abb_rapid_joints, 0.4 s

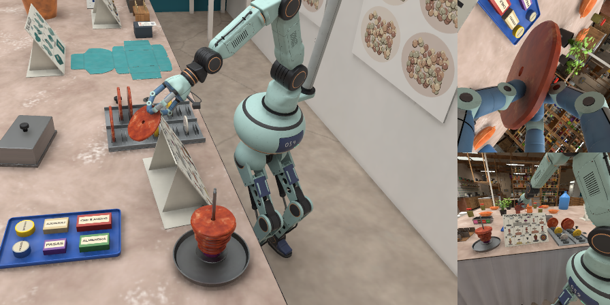R joints 84 19 102 12 -1 0, 52 -686 344, 1 -85 -52, -1 -52 85, 6, tips 0 -17 146, 7 5 145, -5 4 146. Torso joints 238. Base. Camera 1196 -1258 1060, -65 51 -56, 58 81 6
MoveAbsJ [83.5,19.4,102.2,11.8,-0.9,0.1], vmax, fine, tool0;
g_MoveTo 5.5;
Set_thumb [0.0,-17.0,146.1];
Set_index [7.4,4.6,144.8];
Set_middle [-5.0,4.4,145.8];
Set_torso [237.6];
Set_base [0.0,0.0,0.0];

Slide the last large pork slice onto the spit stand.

MoveAbsJ [72.6,21.3,107.8,10.8,-25.1,3.8], vmax, fine, tool0;
g_MoveTo 0.0;
Set_thumb [0.0,-9.2,142.7];
Set_index [0.7,0.4,140.5];
Set_middle [2.9,-1.1,140.7];
